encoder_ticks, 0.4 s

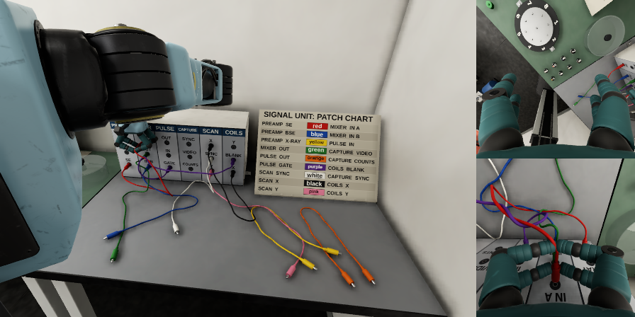R joints 71 50 -81 88 -103 84 162, 521 -270 144, 2 -1 -100, 55 83 0, 0, tips 19 -5 107, 19 6 107, -19 11 107, -19 -11 107. L joints 125 16 -125 70 -50 83 -32, 547 106 361, 0 0 -100, 29 -96 0, 112, tips 19 66 131, 19 -66 131, -19 -66 131, -19 66 131. Torso joints 772. Base. Camera -256 -198 520, 76 -44 -48, -49 -87 3
2858,2619,1131,3053,873,3003,3886,0,19,-5,107,19,6,107,-19,11,107,-19,-11,107,3474,2230,628,2845,1479,2990,1681,112,19,66,131,19,-66,131,-19,-66,131,-19,66,131,772,0,0,2048

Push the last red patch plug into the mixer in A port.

2858,2617,1131,3046,873,3002,3881,0,19,5,99,19,-9,94,-19,-3,96,-19,3,96,3474,2230,628,2845,1479,2990,1681,112,19,66,131,19,-66,131,-19,-66,131,-19,66,131,772,0,0,2048
